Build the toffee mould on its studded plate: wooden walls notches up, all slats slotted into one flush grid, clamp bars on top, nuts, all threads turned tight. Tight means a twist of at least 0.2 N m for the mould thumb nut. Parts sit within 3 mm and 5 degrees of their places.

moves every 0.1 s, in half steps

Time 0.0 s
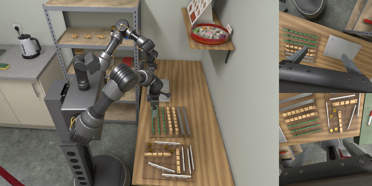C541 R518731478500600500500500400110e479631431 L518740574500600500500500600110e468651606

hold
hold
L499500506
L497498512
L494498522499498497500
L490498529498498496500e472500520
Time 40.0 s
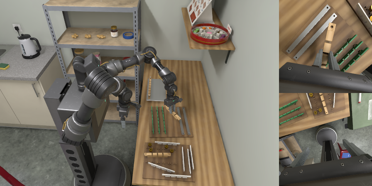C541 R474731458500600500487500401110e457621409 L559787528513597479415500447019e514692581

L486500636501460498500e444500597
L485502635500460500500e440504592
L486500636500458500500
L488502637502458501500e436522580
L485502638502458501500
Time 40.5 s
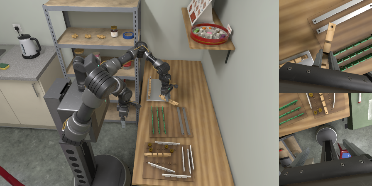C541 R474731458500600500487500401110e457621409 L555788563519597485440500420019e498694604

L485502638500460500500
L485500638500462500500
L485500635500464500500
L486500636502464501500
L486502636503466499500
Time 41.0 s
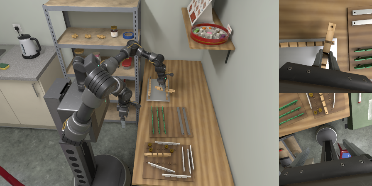C541 R474731458500600500487500401110e457621409 L551788598523597492470499405019e481698619

L486502636503468499500
L484502637500472500500
L484500637500476500500
L484500632500482500500
L488502618503490499500
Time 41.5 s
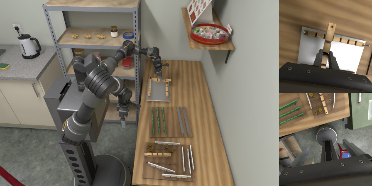C541 R474731458500600500487500401110e457621409 L547788633524597497490499400019e473701624

L490506599503496499500
L492508577
L493510554
L498512531
L498512515
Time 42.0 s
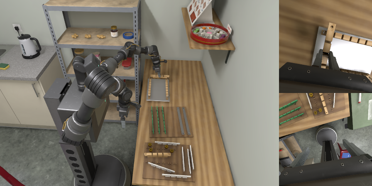C541 R474731458500600500487500401110e457621409 L545791648524597498491500400019e475703623

hold
hold
L501498498
hold
L499500502
L496500511
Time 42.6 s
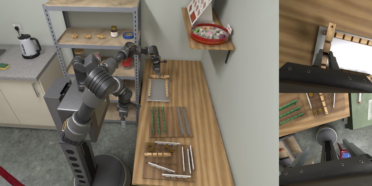C541 R474731458500600500487500401110e457621409 L545792649524597498491500400019e476704622

L489498522
L488498523
L491498518
L497498510
hold
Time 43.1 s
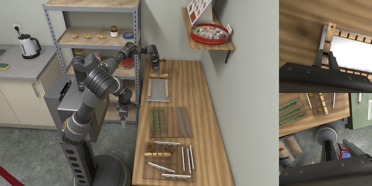C541 R474731458500600500487500401110e457621409 L543792653525597498491500400019e476704622

hold
L498500499
L498502499
L499504502
L500508500
L500510500
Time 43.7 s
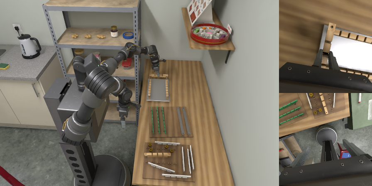C541 R474731458500600500487500401110e457621409 L543792653524597498491500400019e476705622

L501510498
L500510500
L498512499
L498512499498500499500
L500510500
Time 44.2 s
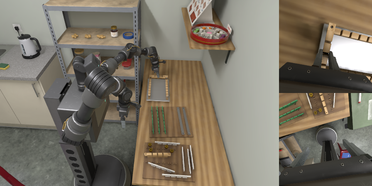C541 R474731458500600500487500401110e457621409 L543796653524597498491500400019e476706622

L500510500
L501510498
L499512497
L500512500
L499512502
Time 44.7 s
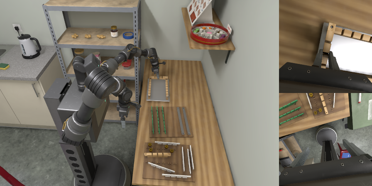C541 R474731458500600500487500401110e457621409 L543799653525597497491500400019e477708622

L500510500
L500510500
L500510500
L500510500
L498510499
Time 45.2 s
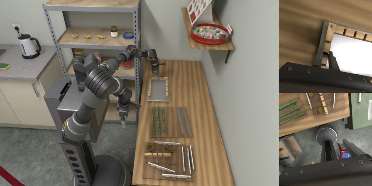C541 R474731458500600500487500401110e457621409 L543802653525597497491500400019e478710621

L498512499
L500512500
L500510500
L500506500
hold
